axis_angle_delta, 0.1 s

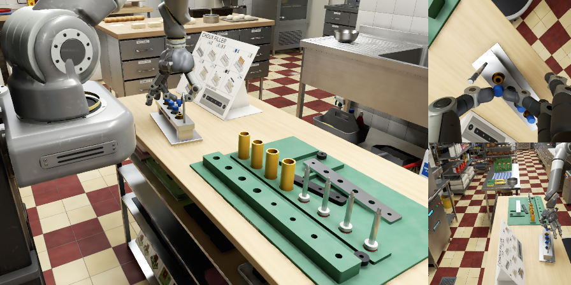R 469 412 968, 0 0 -100, -66 75 0, 13, tips 0 -22 158, 30 95 177, 0 15 161, -30 94 176. Base. Camera -19 -650 1375, 46 78 -44, 86 -51 0

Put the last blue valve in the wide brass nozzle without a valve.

position: -0.2 -0.2 -1.5; rotation: 0.91 -0.41 0.10 0.4; gripper: 0.0; thumb: 0.0 0.5 -0.3; index: 0.0 0.0 0.0; middle: 0.0 -0.8 -0.4; ring: 0.0 0.0 0.0
base: 0.0 0.0 0.0
